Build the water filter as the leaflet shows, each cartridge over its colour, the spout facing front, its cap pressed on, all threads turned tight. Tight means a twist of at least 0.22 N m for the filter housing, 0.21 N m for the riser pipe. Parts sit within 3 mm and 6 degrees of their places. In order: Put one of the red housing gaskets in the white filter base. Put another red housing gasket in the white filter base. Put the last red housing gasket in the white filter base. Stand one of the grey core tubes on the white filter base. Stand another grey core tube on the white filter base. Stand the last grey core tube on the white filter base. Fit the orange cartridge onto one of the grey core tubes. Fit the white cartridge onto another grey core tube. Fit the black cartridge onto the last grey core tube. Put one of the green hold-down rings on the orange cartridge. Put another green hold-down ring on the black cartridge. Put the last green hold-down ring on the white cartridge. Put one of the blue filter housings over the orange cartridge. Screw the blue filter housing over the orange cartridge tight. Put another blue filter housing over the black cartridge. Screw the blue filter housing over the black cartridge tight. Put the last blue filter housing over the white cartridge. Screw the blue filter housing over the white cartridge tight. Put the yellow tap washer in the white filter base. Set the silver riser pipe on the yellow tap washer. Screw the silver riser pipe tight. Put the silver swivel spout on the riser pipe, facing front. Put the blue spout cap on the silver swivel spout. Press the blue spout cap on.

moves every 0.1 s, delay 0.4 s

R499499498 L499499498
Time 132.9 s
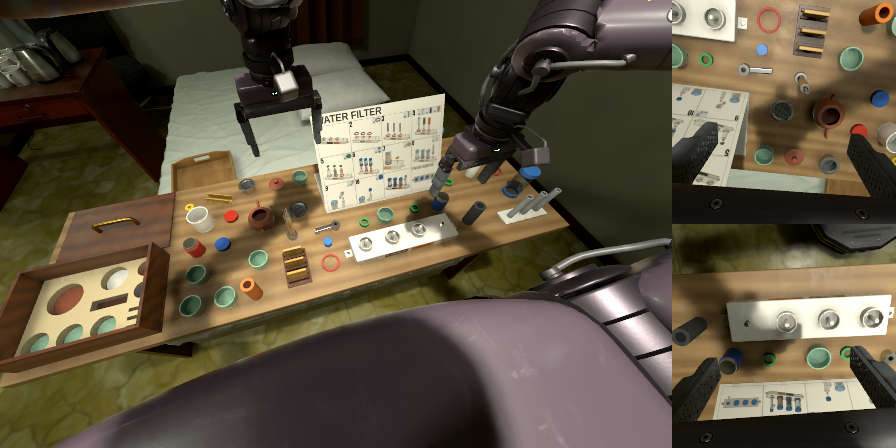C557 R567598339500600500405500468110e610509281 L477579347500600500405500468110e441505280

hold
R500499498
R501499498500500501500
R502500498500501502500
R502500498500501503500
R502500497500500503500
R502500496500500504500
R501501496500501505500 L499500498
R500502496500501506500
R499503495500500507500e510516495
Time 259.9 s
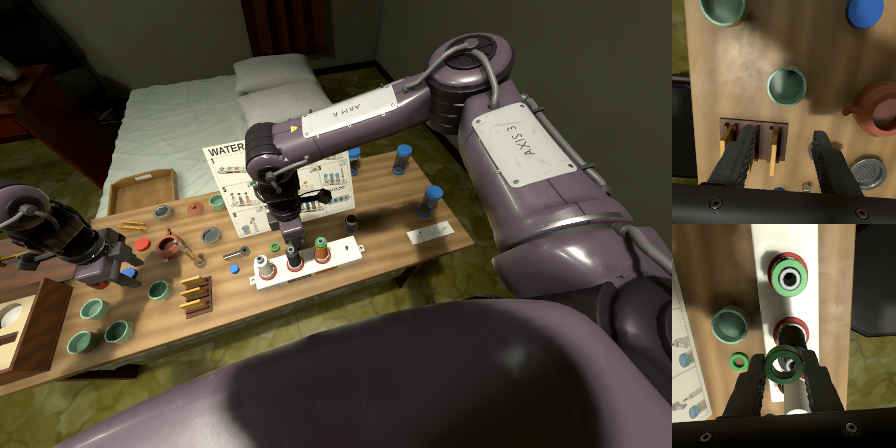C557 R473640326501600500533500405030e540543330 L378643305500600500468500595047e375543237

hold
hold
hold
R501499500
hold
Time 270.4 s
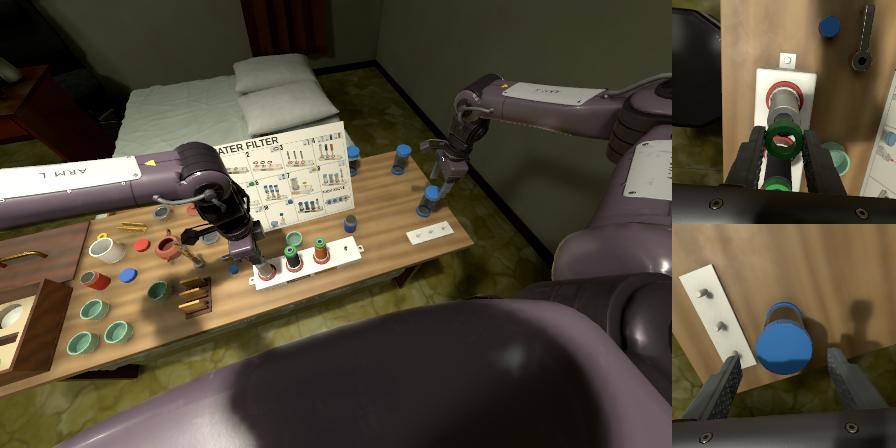C557 R582644380500600500494500600072e601545314 L450641317500600499468500595030e396542275

L499505499506500482500
L501504500506500483500
L503502500505500487500
L504500500503500492500
Re497501503 L503501500499500501500e504497509
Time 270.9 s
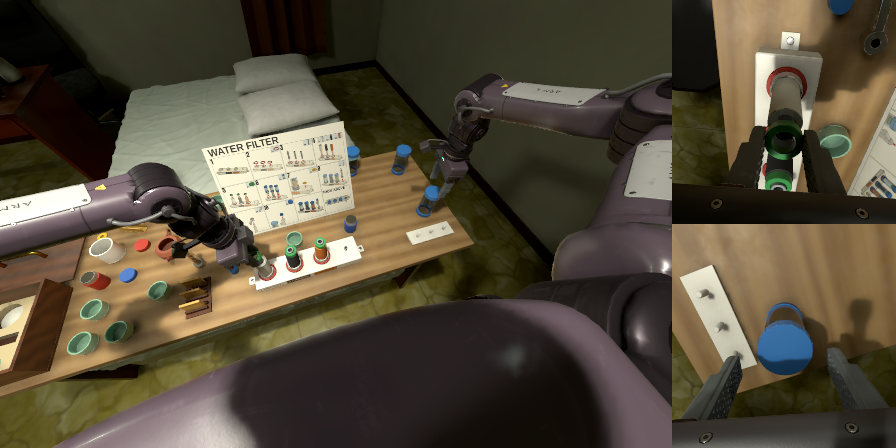C557 R582644380500600500494500600072e602545315 L449644317528595510468500595030e382550258

L501502500497500509500
L500503499495500514500
L500503498494500517500
L499503499495500518500
L498504499495500518500
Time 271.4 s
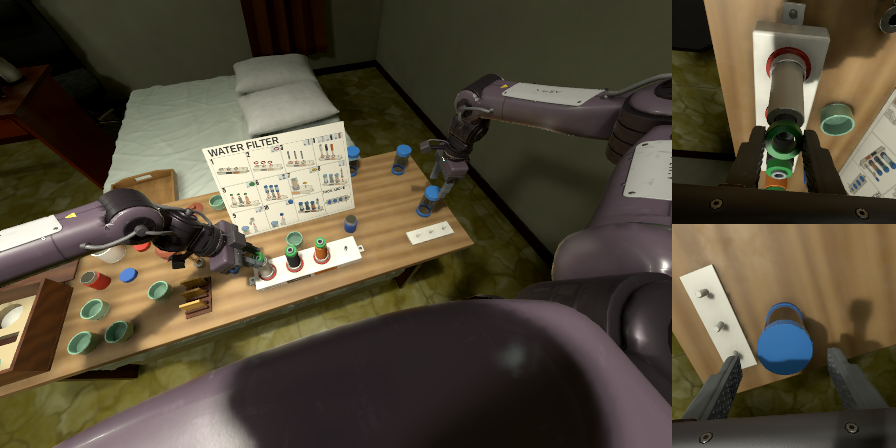C557 R582644380500600500494500600072e602545315 L451645318542590514468500595030e379553253

L498506498495500516500
L499506498496500514500
L499504499497500508500e518497517
Le508497507
hold
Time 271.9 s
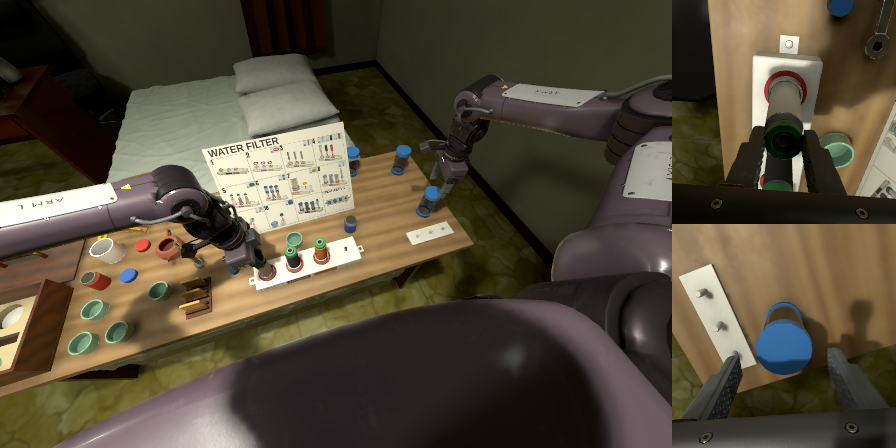C557 R582645380500600500494500600072e602545314 L450648318510599504468500595030e393548273

hold
hold
hold
L501500498
L501501498
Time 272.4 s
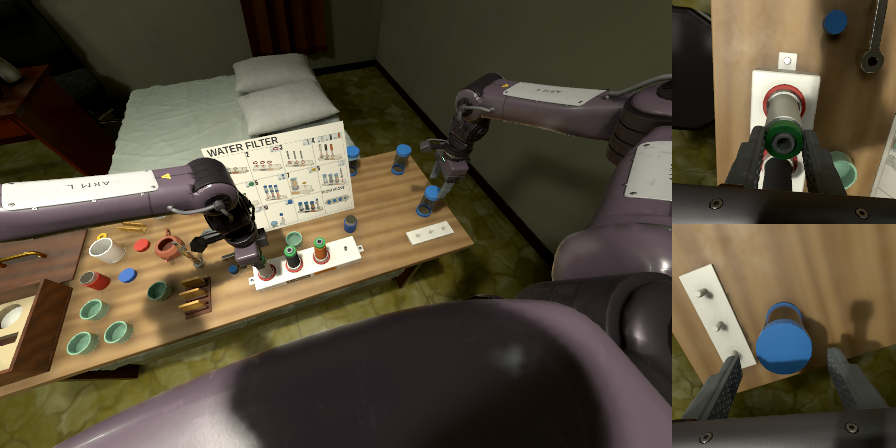C557 R582644380500600500494500600072e602545314 L450649318500600500468500595030e397547277

hold
hold
R499505498 L499501498500500500514
R499512499
R500519499
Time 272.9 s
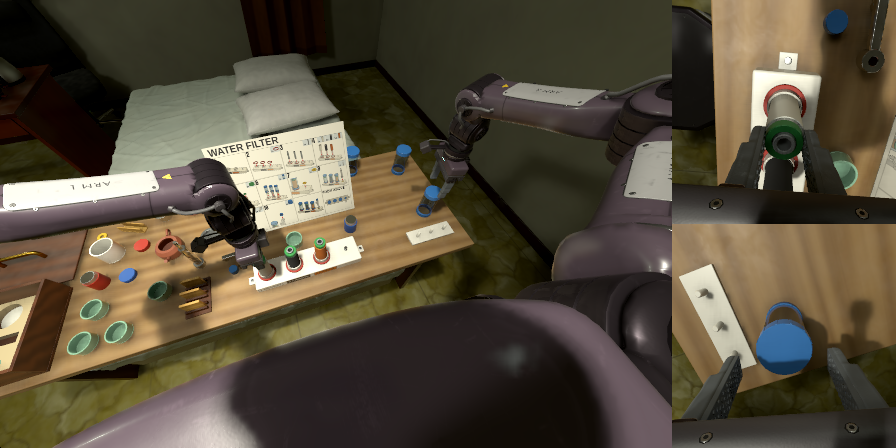C557 R582644380500600500494500600072e602545314 L450649318500600500468500595030e397547277

R499522498
R499516498
R499509499
hold
hold
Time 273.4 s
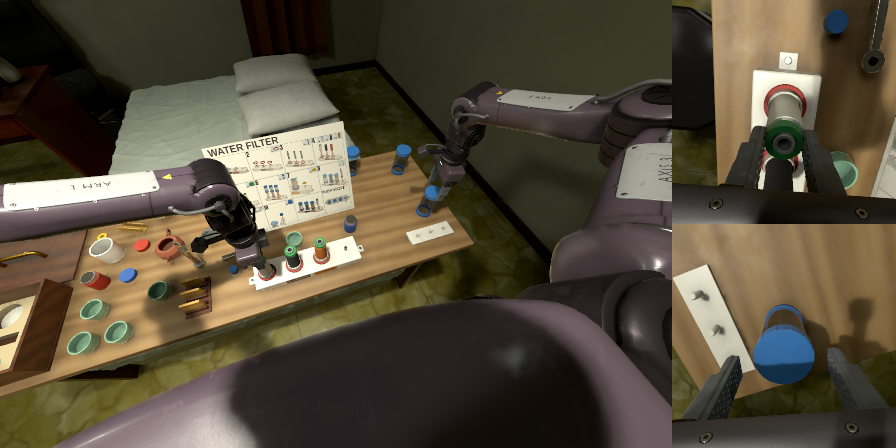C557 R582651380500600500494500600072e600548316 L450649318500600500468500595033e397547277

R500499498501500500478
hold
R500499499500500500500
R499498499
hold
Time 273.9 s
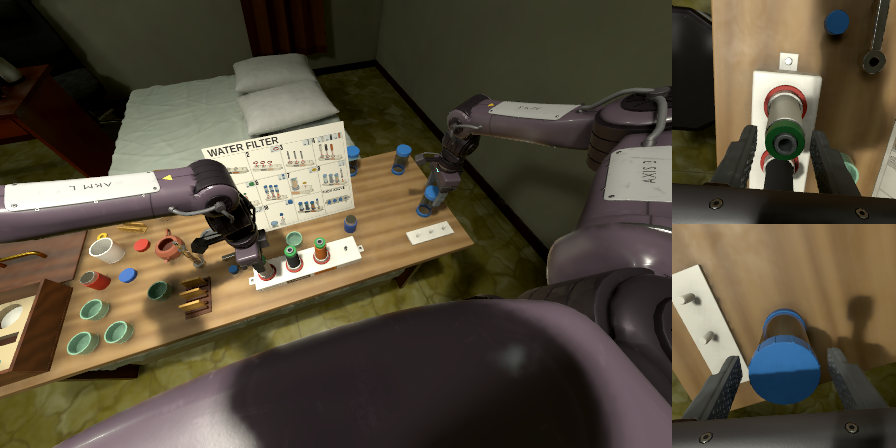C557 R582655380500600500494500600072e600549316 L450649317500600500468500595044e397547277

R499498498500500500496
hold
hold
R500499499
hold
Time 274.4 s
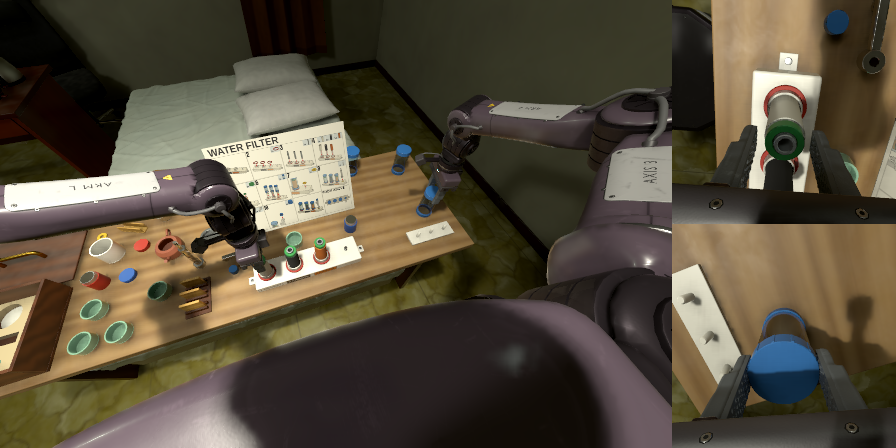C557 R582655380500600500494500600052e600549316 L450649317500600500468500595044e397547277

hold
hold
hold
hold
L499499499
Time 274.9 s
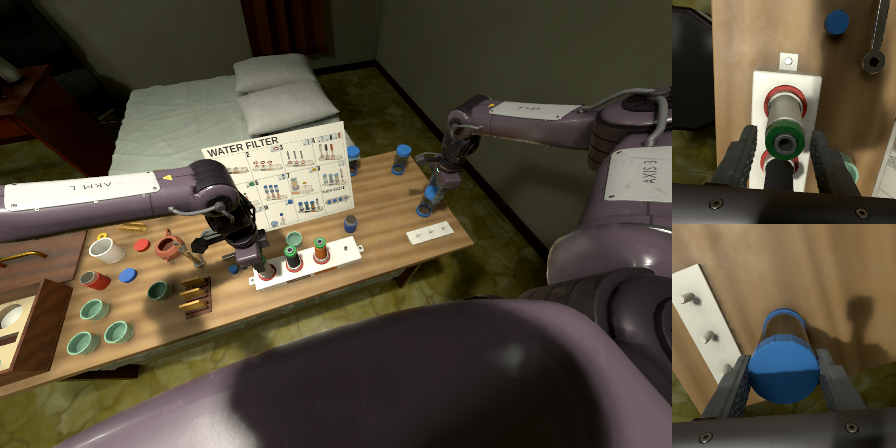C557 R582655380500600500494500600052e599549316 L450649317500600500468500595044e397547277

hold
hold
hold
R499488498 L495491497
R499477498 L488482495
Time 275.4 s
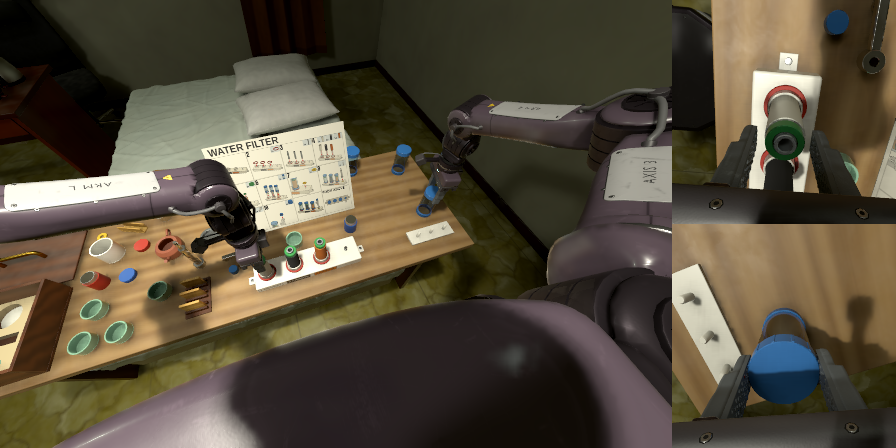C557 R582655380500600500494500600052e600549316 L450649317500600500468500595044e397547277

R499467498 L476476492
R497462496 L465475490
R485466486 L458479489
R473475475e507489492 L455485488e479489469
R466483469 L453490487
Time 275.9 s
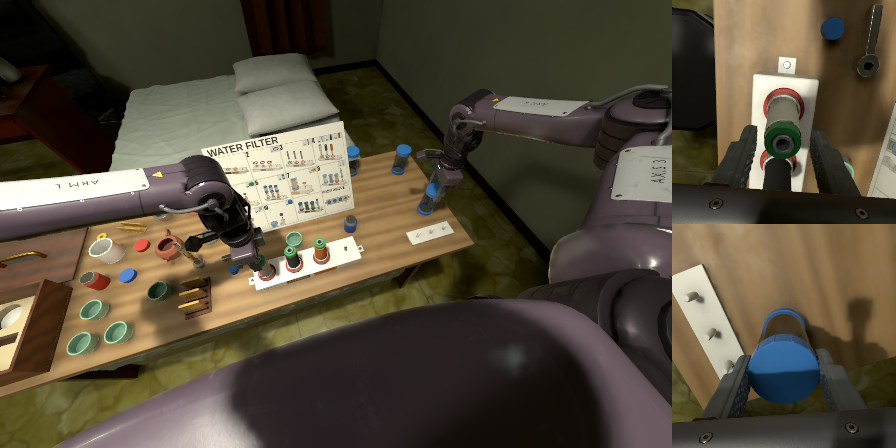C557 R582649380500600500494500600052e602546314 L446644316500600500468500595044e393543272

R464488467 L452492487
R463493466 L452495487
R463497466 L454497488
R463499466 L462499490
R463501466 L472500492
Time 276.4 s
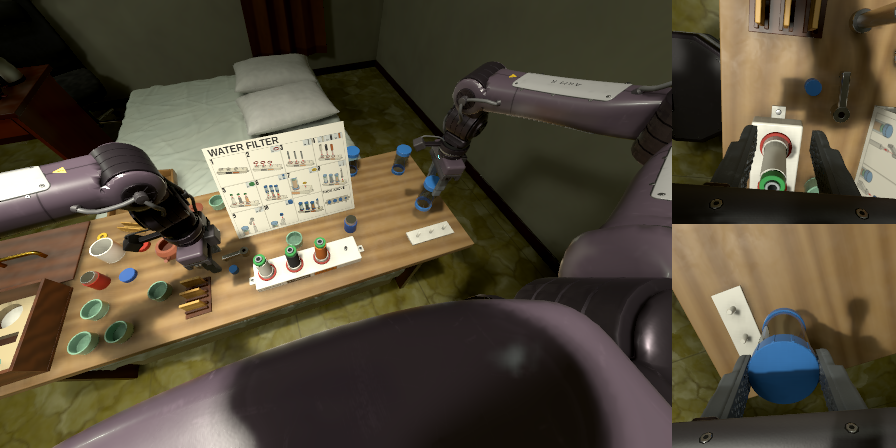C557 R570635370500600501494500600052e607542309 L423635311500600500468500595044e381539253

R464504467e491497509 L485500496
R465506468e487496512
R472505473
R480504480
R489502489
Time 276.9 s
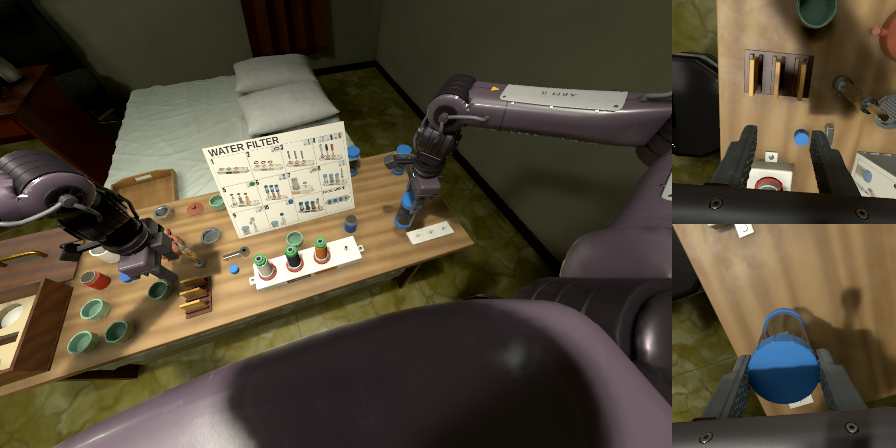C557 R550634352500600500494500600052e606542311 L403634306500600500468500595044e376541241

hold
hold
hold
hold
hold
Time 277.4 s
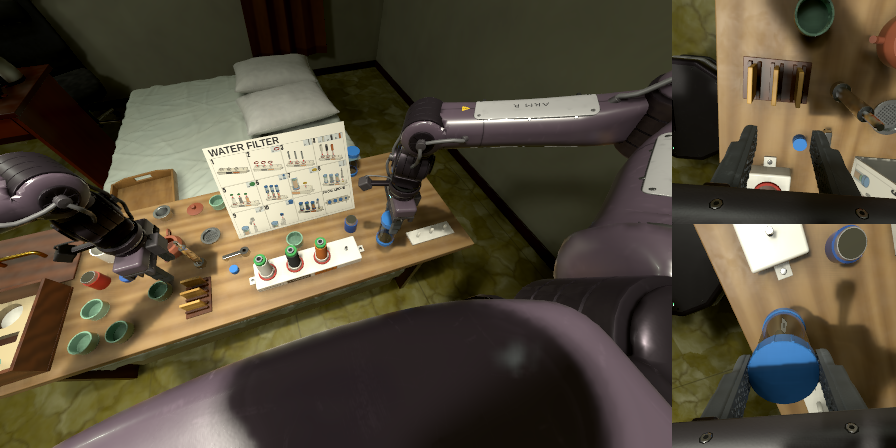C557 R539637341500600500494500600052e602542314 L403635306500600500468500595044e376541241

R501499500
L501499499
hold
hold
hold
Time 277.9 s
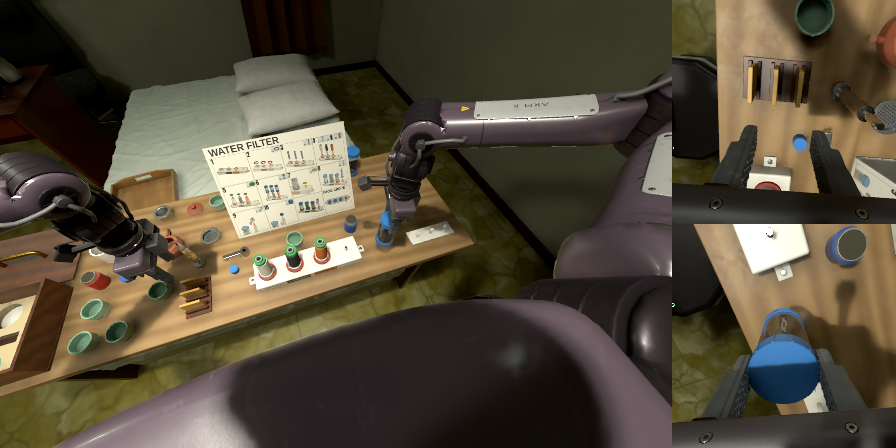C557 R539637341500600500494500600052e602542314 L403634306500600500468500595044e376541241

B503499500
B510497500
B521494500
B531491499
B538488499
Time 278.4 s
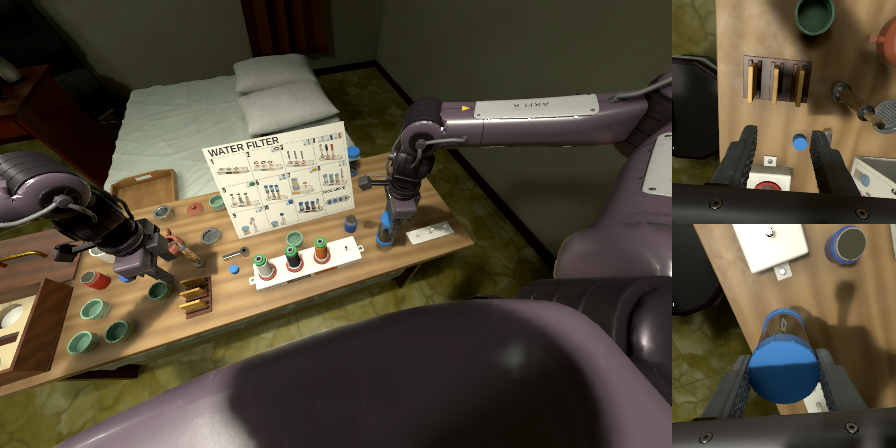C557 R539637341500600500494500600052e602542314 L403634306500600500468500595044e376541241

B541487500
B541488500
B536489499
B528491499
B519494500
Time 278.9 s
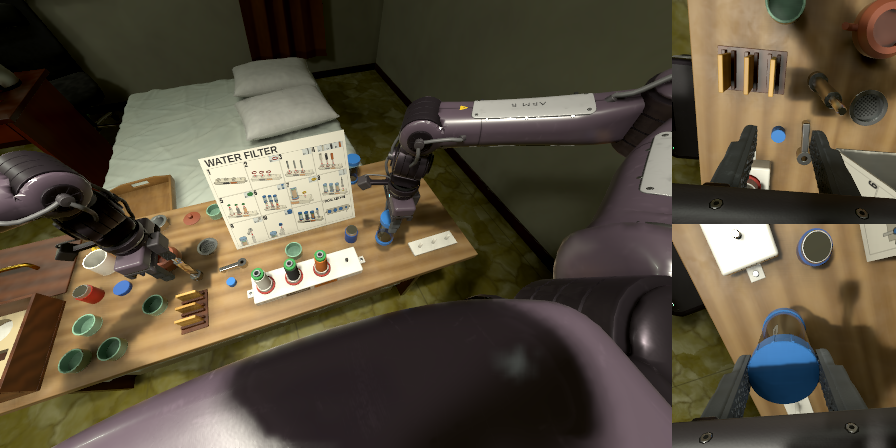C557 R539637342500600500494500600052e602542317 L403635307500600500468500595044e376541245

hold
hold
hold
hold
hold
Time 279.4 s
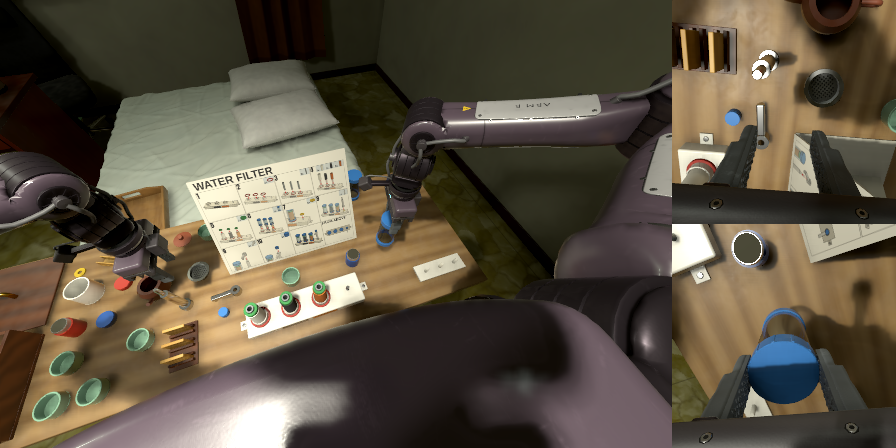C557 R539637340500600500494500600052e602541312 L403634305500600500468500595044e376540240

hold
hold
hold
hold
hold
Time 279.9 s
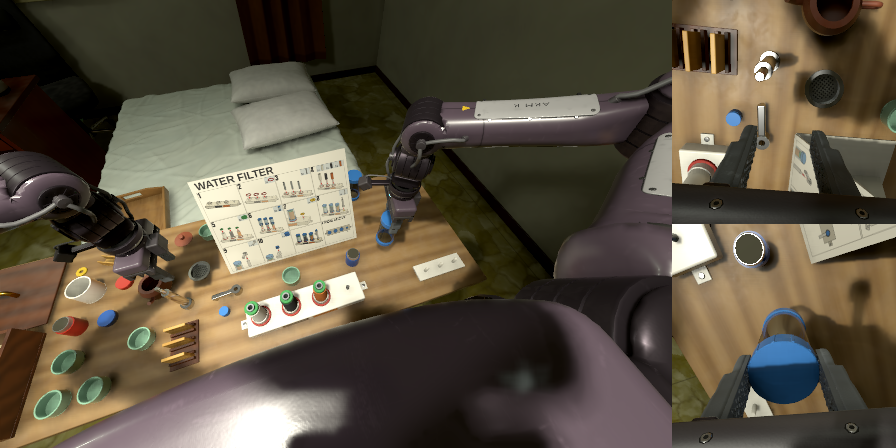C557 R539637342500600500494500600052e602542315 L403634306500600500468500595044e376541242

R493494493500491500500 L490498495
R485488486500481500500 L477497492
R476481478500470500500 L462497487
R468476472500461500500 L452499483
R465474468500457500500e472478513 L451509481
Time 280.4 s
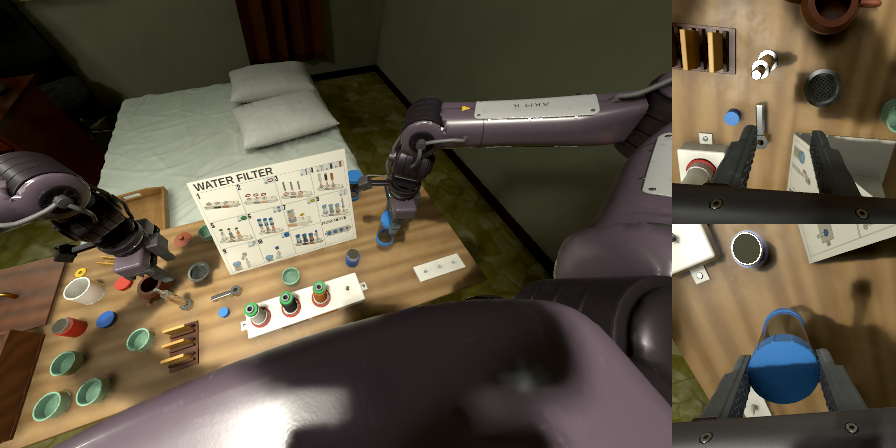C557 R538637341500600500492500600052e601541315 L402634306500600500468500595044e376541240

R465475467500456500500e468469511 L455519483
R465478468500456500500e465471510 L465522488
R465480468499455500500e463477510 L476519492
R465482468499454500500e461481509 L489511495
R464485467499454501500e458482507
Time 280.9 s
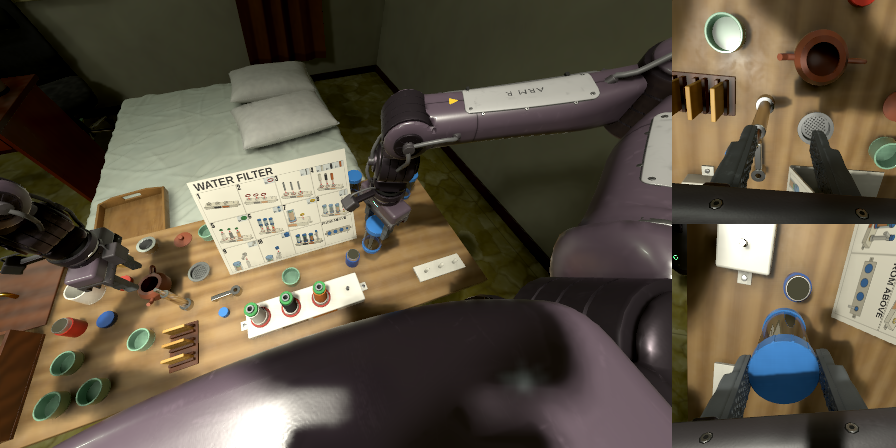C557 R523625328500600500432500573052e591531320 L380637298500600500468500595044e373545228

R464492466500453501500
R465500467500454501500
R472507473500464500500e456486499 L501499499
R479509481500474500500e456457476
R490507490500485501500e467452468
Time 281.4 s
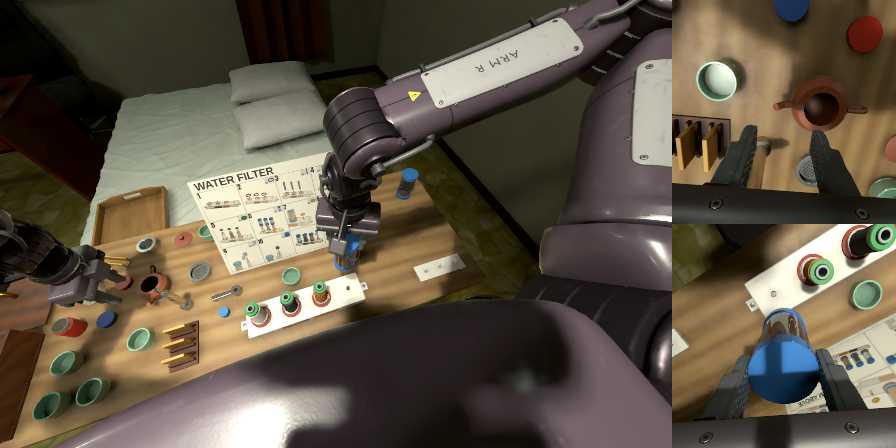C557 R503616310500600500400500494052e568520324 L371643295500600500468500595044e373546226

R498502497500494501500e487475482 L502498499
hold
hold
R502499501500501500500
hold
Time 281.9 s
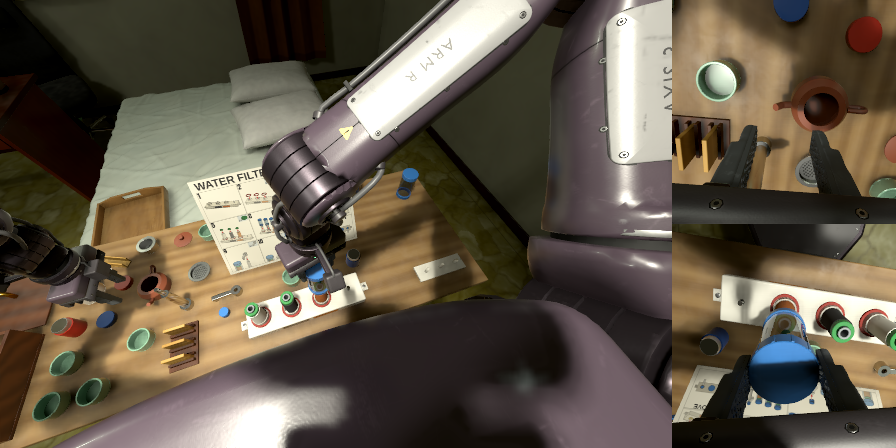C557 R492620299500600501417501444052e550504315 L372644295500600500468500595044e374546227

R501500498
R502504499
R502512500
R502527501e482511506
R501539500e473515507
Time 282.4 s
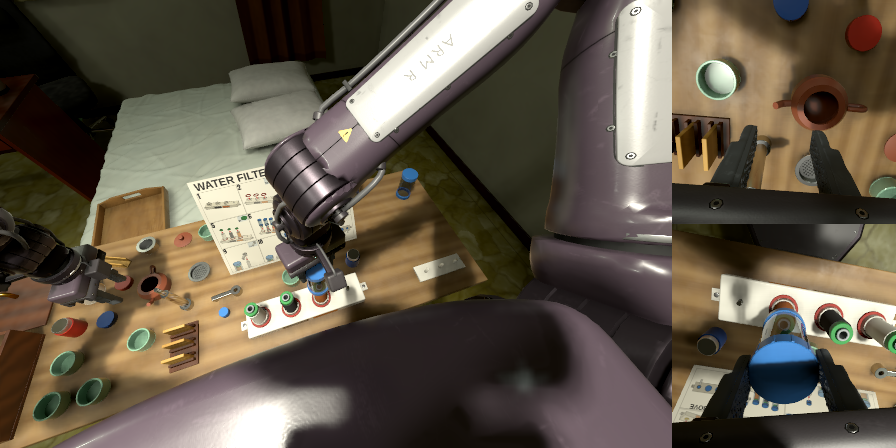C557 R491619299500600500417500444052e550504315 L371643295500600500468500595044e373546226

R501543500e469518506
R501540499e471518505
R501526499e481513503
R502511499e491506501
R502505499e495503500
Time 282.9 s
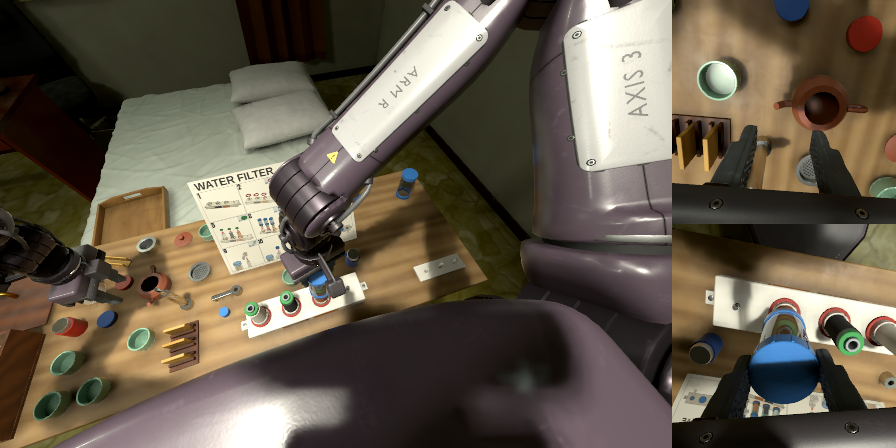C557 R492633300500600500417500445052e539511318 L371643295500600500468500595044e373546227

R502504499500506500500e497505502
R501503499500527500500e503509506
R501501499500548500500
R501501499500557500500
R501501499500559500500
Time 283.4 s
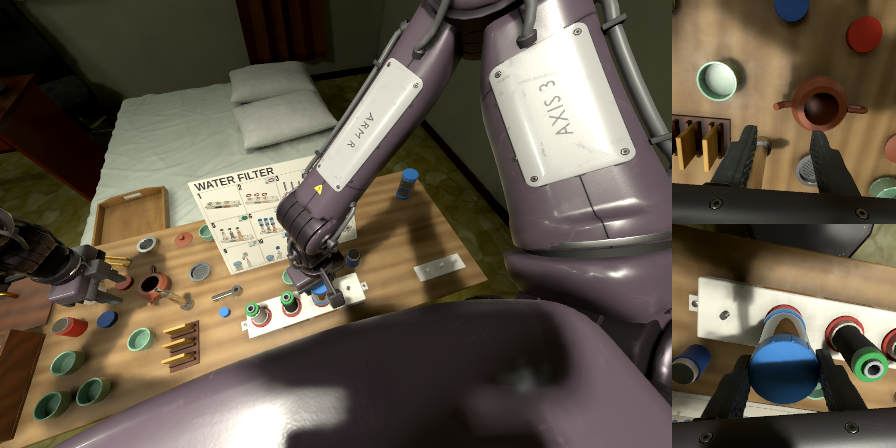C557 R492644300500600500416500445052e533515319 L371643295500600500468500595044e373546227

R501501499500559500500
R501501499500559500500e509515509
R501501499500559500500
R501501499500559501500
R501501499500559501500
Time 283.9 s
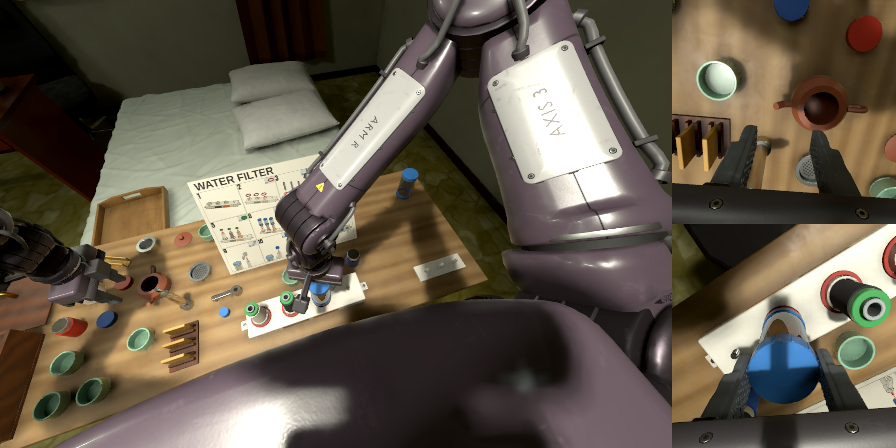C557 R492644300500600500406500534052e539522325 L371643295500600500468500595044e373546226

R500501500500559500500e506514506
R500501500500559500500
R500501500500559500500
R500501500500559500500
R501501500500559500500e506515504
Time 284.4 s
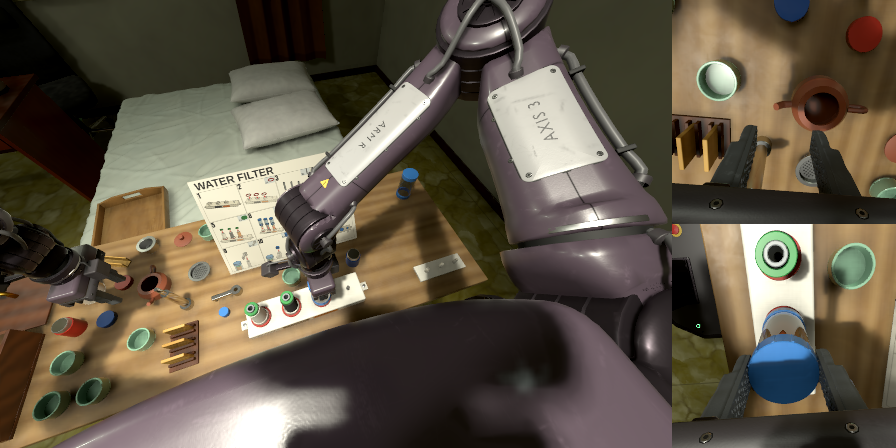C557 R492644299500600500488500599052e543530328 L371643295500600500468500595044e373546226

R501501500500559500500
R501501500500559500500
R501501500500559500500e504514502
R501501500500559500500
R501501500500560500500
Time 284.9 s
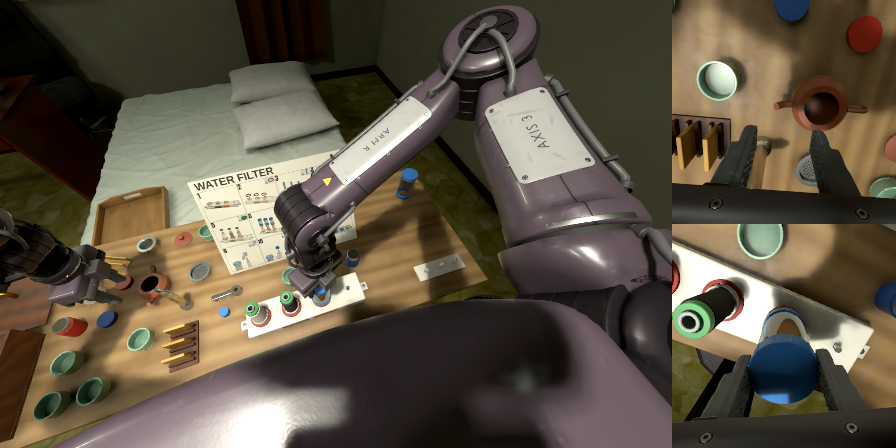C557 R492645299500600500583500555052e547538331 L371643295500600500468500595044e373546227

R501501500500560500500
R501501500500559500500e503512501
R501501500500559500500e500506500
R501501500500559500500e499499500
R501501500500559500500
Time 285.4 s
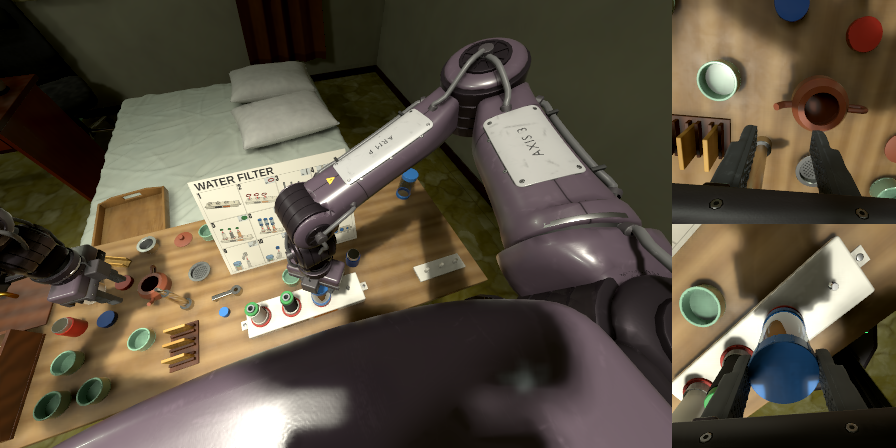C557 R492645299500600500587500450052e551546332 L371643295500600500468500595044e373546227

R501501500500559500500e499501500
R501501500500559500500e498497500
R501501500500559500500
R501501500500553500500e501509500
R501501500500532500500 Le500499502
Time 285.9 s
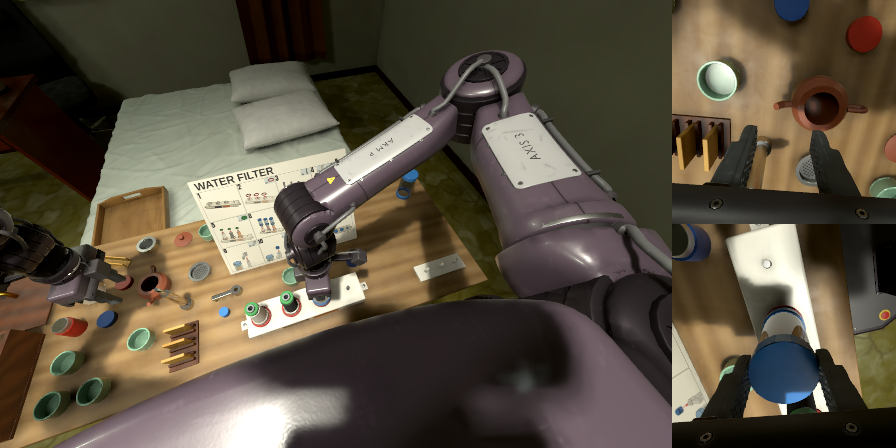C557 R492645300500600500494500400052e551547332 L371643295500600500468500595044e373546227

hold
R501501499500502500500
hold
hold
R501501499500500500511
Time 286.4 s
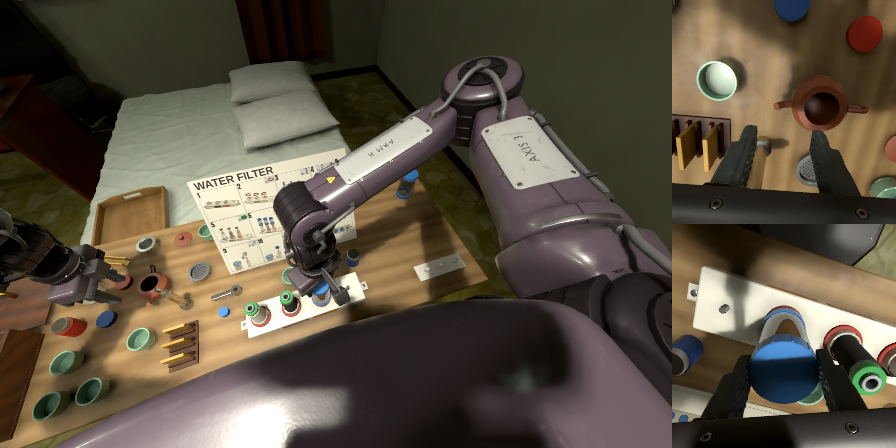C557 R491645300500600500422500437052e551549332 L371643295500600500468500595044e373546227

hold
hold
hold
hold
hold
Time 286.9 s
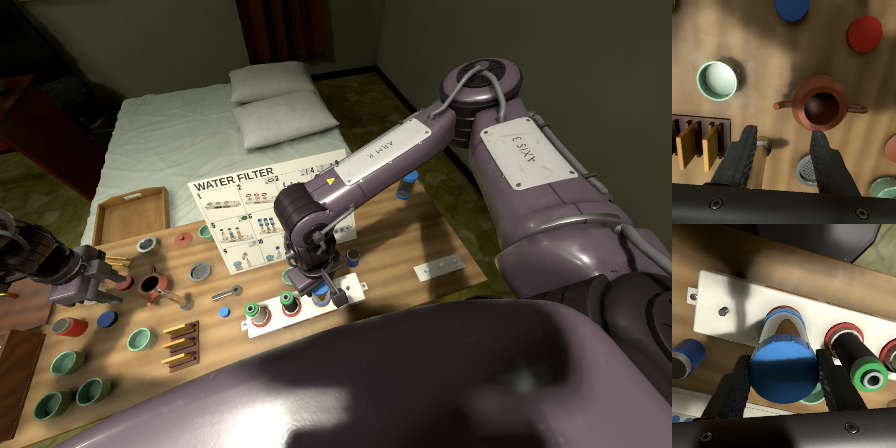C557 R492645300500600500422500438052e551549332 L371644295500600500468500595044e373546227

R502499499500495500500
R502499500500475500500
R501499500500455500500
R501499499500446500500
R501499499500445500500e495486499
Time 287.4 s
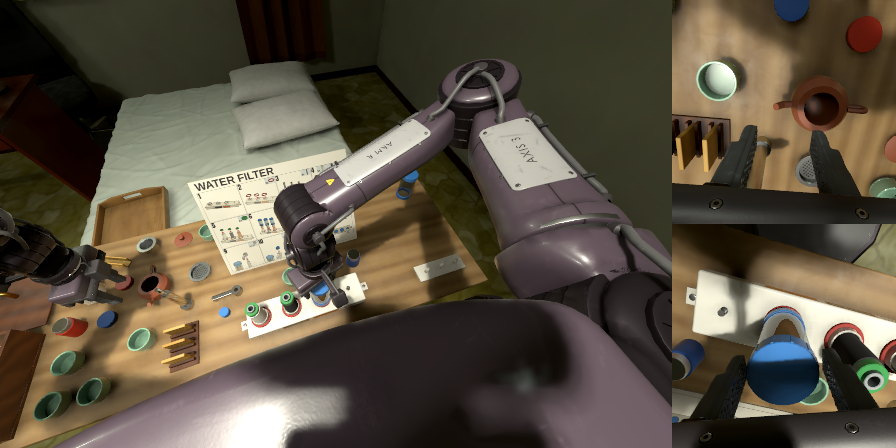C557 R492645299500600500423500437063e551549332 L371644295500600500468500595044e373546226

R501500499500445500500
R501499499500445500500
R501499499500445500500e495488498
R501499500500445500500
R502500500500445500500e494487497
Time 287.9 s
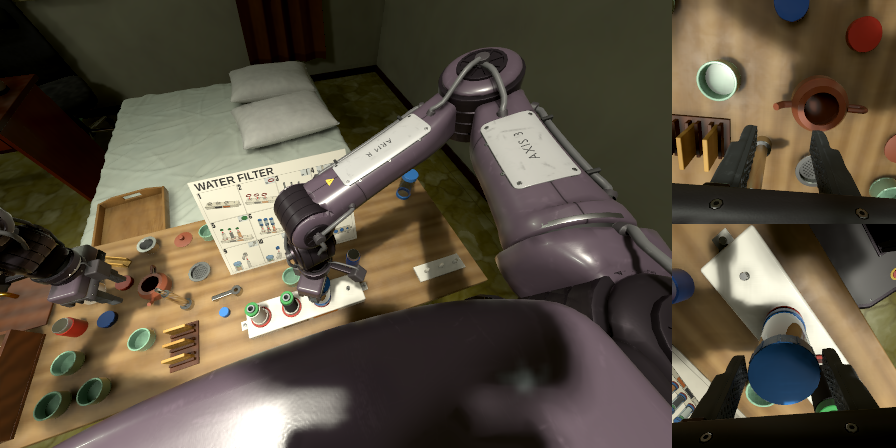C557 R492645300500600500499500400063e549544332 L371644295500600500468500595044e373546227

R501500499500445500500
R501499499500445501500
R501499499500445501500e494486496
R501499499500445500500
R501499500500446500500
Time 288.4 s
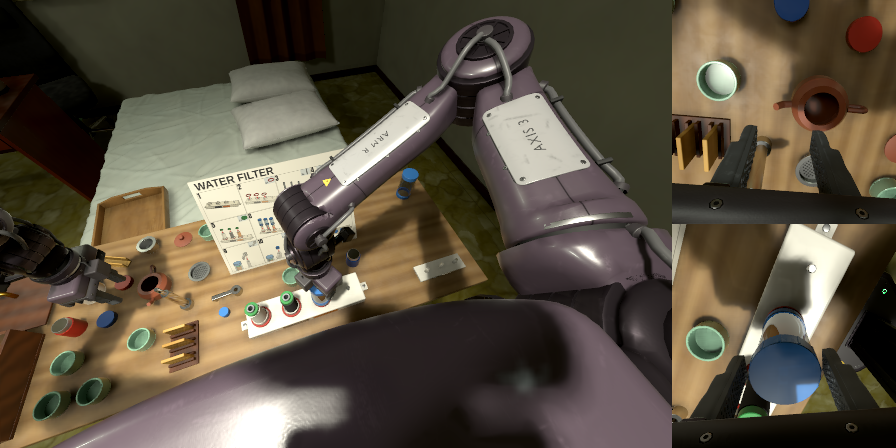C557 R492645300500600500586500449063e546536330 L371643295500600500468500595044e373546226

R501500500500446500500e491487494
R501500499500445500500
R502499499500445500500
R502499499500445500500e492486493
R502499499500445500500
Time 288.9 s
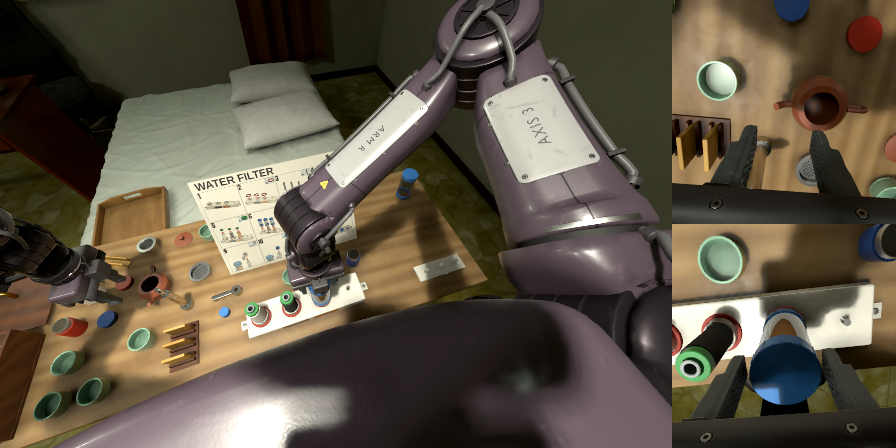C557 R491645300500600500588500548063e542529328 L371644295500600500468500595044e373546227

R501499499500445500500e490486492
R500500500500445501500
R501500500500445500500e490487491
R502499499500445500500
R501499499500446500500e489487489
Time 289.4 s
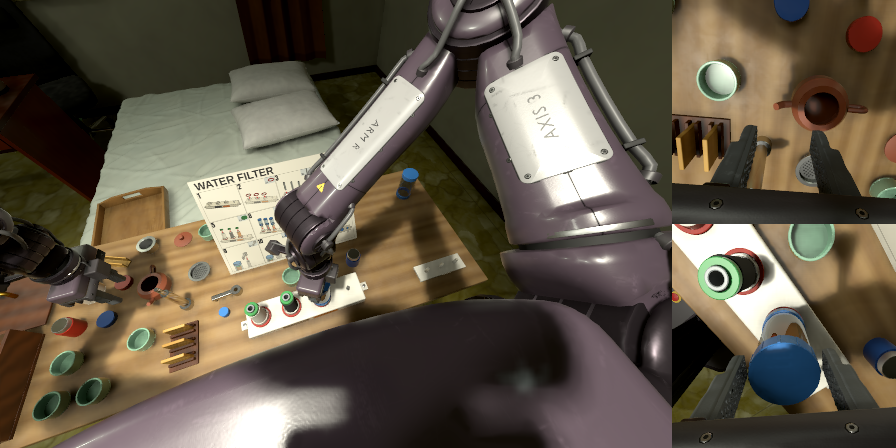C557 R492645299501600500502500600063e537521324 L371643295500600500468500595044e373546226

R501500500500446500500
R501500500500445500500
R502499499499445500500e487488487
R502499499500445500500
R501499499500445500500
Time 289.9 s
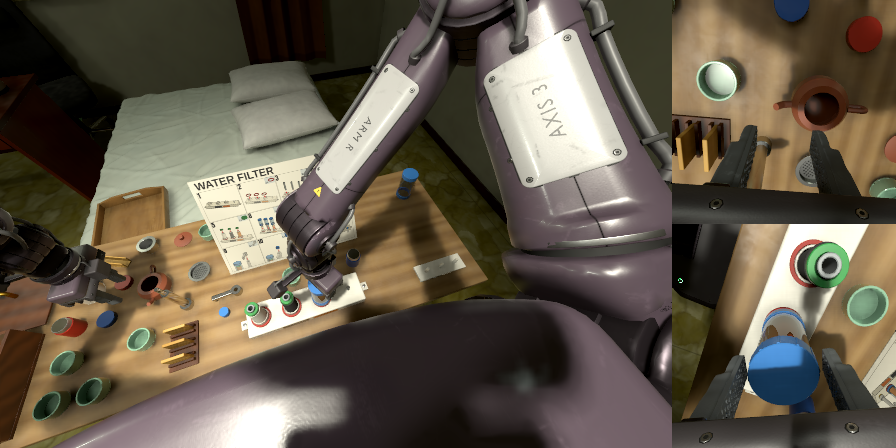C557 R492645299500600501415500552063e531514318 L371643295500600500468500595044e373546226

R501500499500451500487
R501500500500471500500
R502499500500490500500
hold
R501499499500506500496
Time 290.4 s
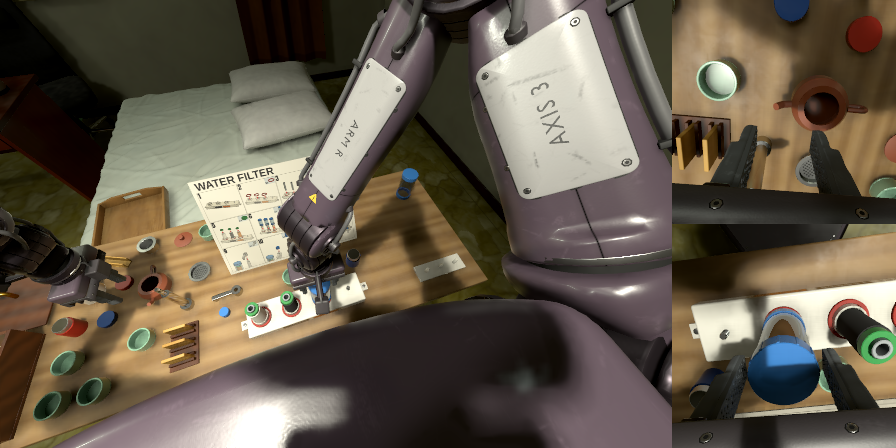C557 R492645299500600500412500453063e525508311 L371643295500600500468500595044e373546227

R501499499500526500500
R501499499500546500500
R501499499500554500500e511510513
R501499499500555500500
R500499499500555500500
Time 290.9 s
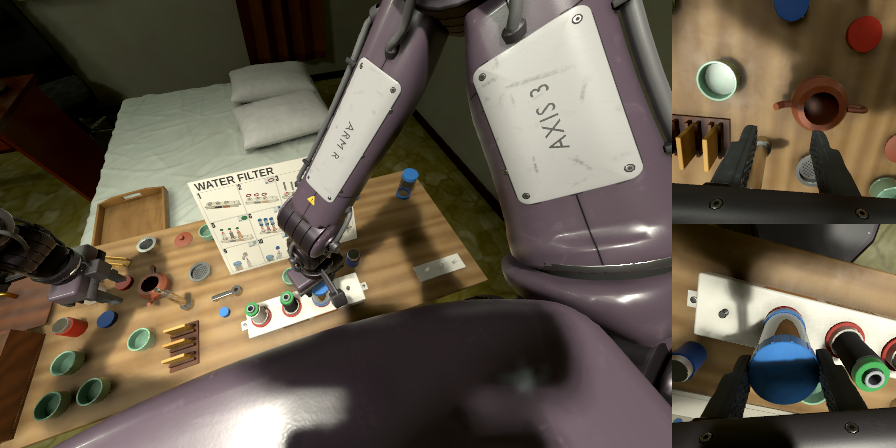C557 R492645300500600500416500446052e525509311 L372643295500600500468500595044e373546227

R500499499500555500500
R500499499500555500500e510513511
R500499499500555501500
R500499499500555501500
R500499499500555500500e509512509
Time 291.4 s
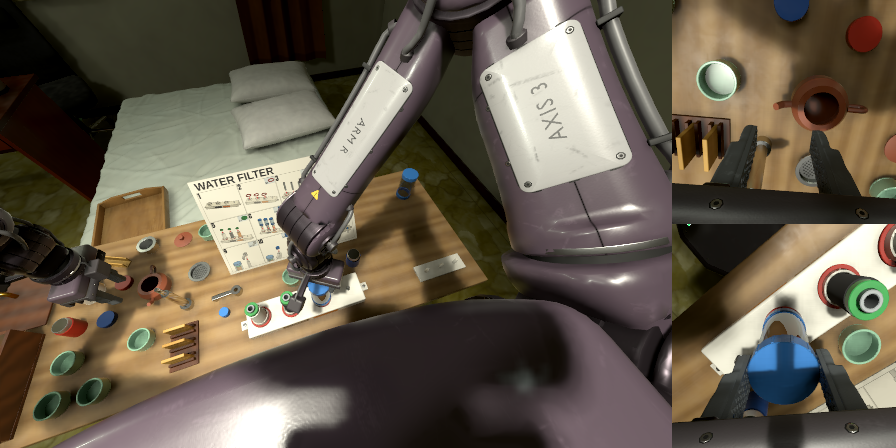C557 R492645299501600500410500543052e532515319 L371643295500600500468500595044e373546226

R500499499500555500500
R500499499500555500500
R500499499500555500500
R500499499501555500500e507514507
R500499499501555500500
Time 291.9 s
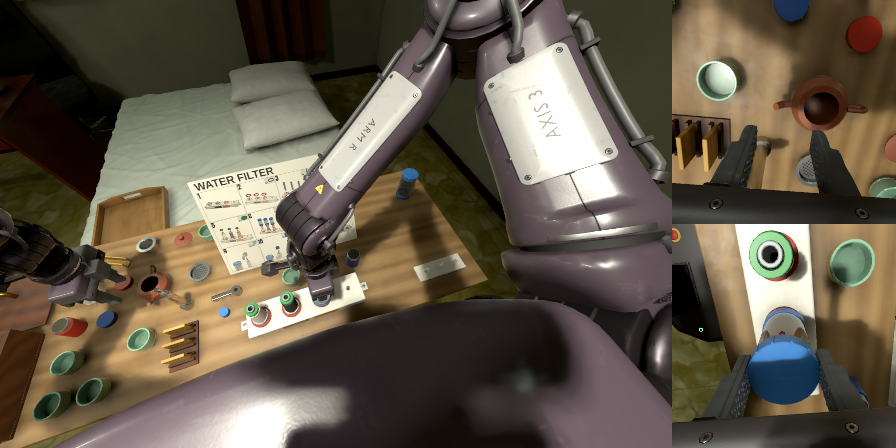C557 R492645299500600500491500600052e537522324 L371643295500600500468500595044e373546226

R500500500501555500500e507513506
R500500500501555500500
R500500500501555500500
R500500500500555500500e505513504
R500500500500555500500
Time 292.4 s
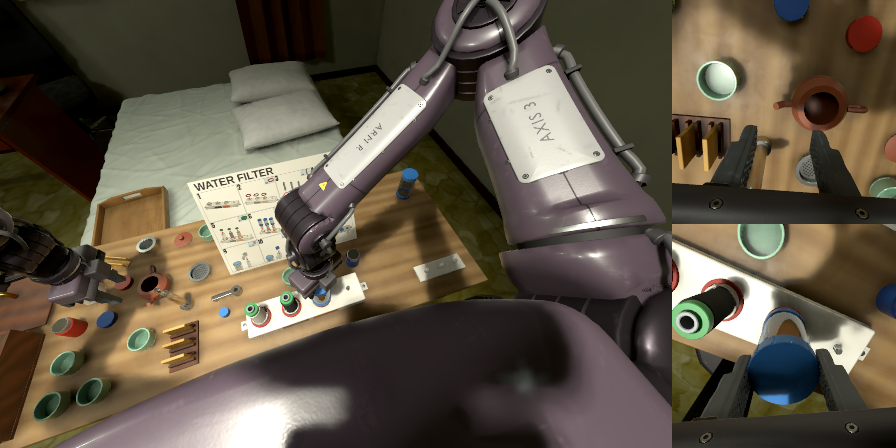C557 R492645299500600500582500557052e543530328 L371643295500600500468500595044e373546226

R500500500500555500500
R501500500500555500500e506513503
R501500500500555500500
R501500499500555500500
R501500499500555500500e504512502
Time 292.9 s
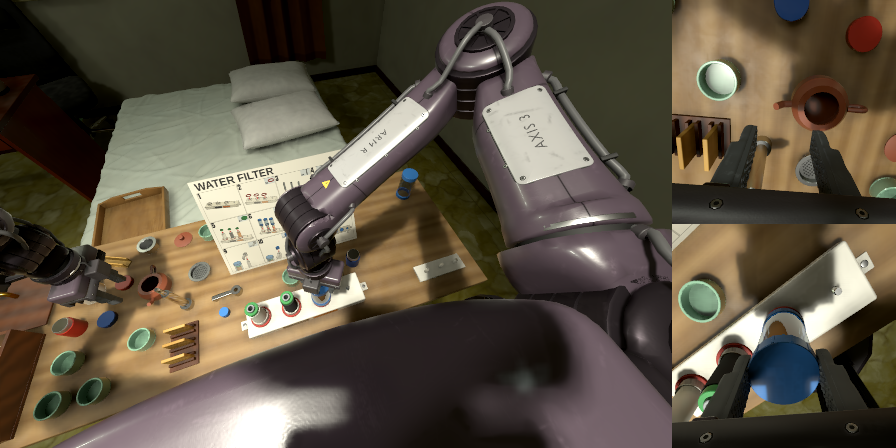C557 R492646299500600500595500468052e546536330 L371644295500600500468500595044e373546227

R501500499500555500500
R501500499500555500500
R501500499500555500500e503510501
R501500499500555500500
R501500499500550500500
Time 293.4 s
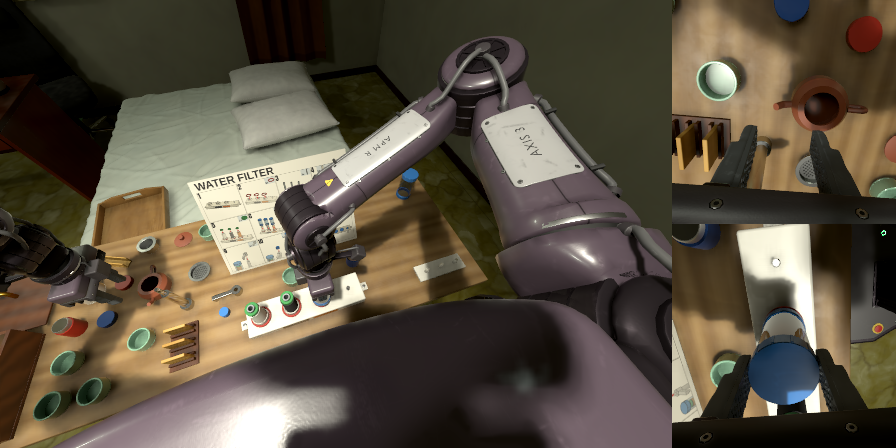C557 R492646299500600500509500400052e549545332 L371643295500600500468500595044e373546226

R501499499500530500500
R501499499500510500500
hold
hold
R501499499500500500511
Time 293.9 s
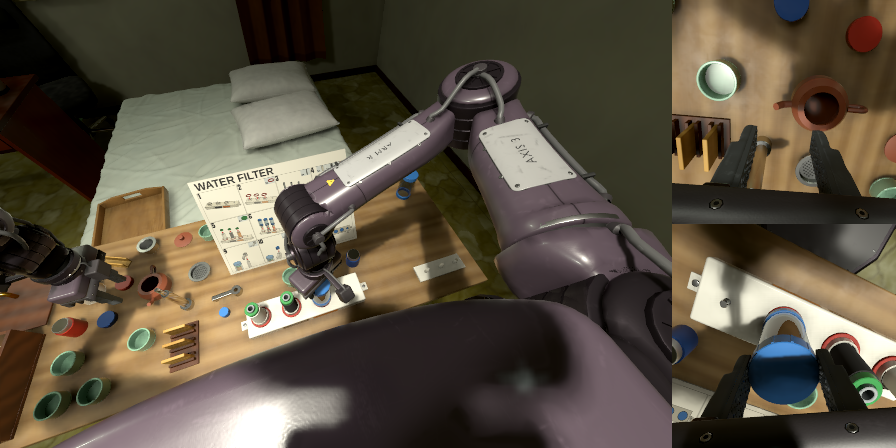C557 R492646299500600500423500436052e551551332 L371644295500600500468500595044e373546226

hold
hold
hold
hold
hold
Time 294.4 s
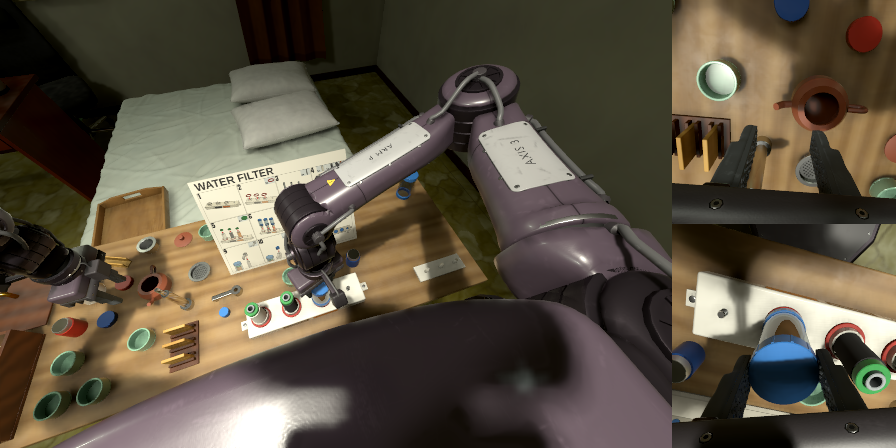C557 R492646299500600500421500439052e551551332 L371644295500600500468500595044e373546226

R501500500500494500500
R501500500500473500500e498494500
R501500499500454500500
R501499499500445500500e494486499
R501499499500443500500
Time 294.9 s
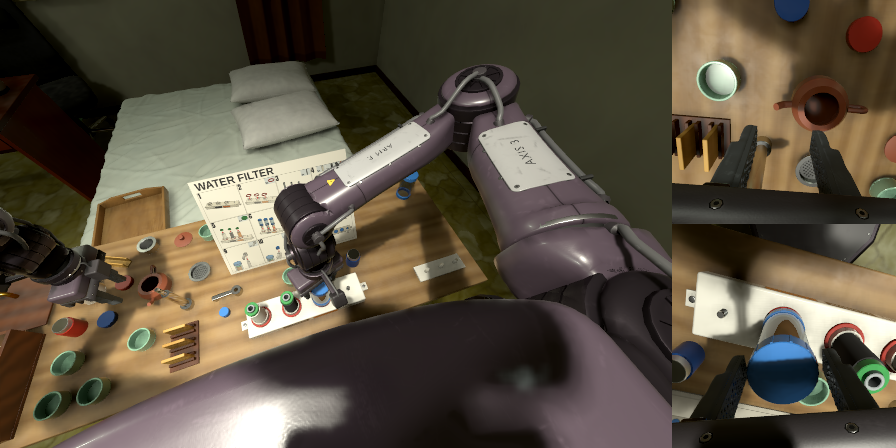C557 R492646299500600500422500438063e551550332 L371644295500600500468500595044e373546227

R501499499500444500500
R502500499500444500500e496488499
R502500499500443500500
R501499499500443501500e494486497
R501499499500443500500
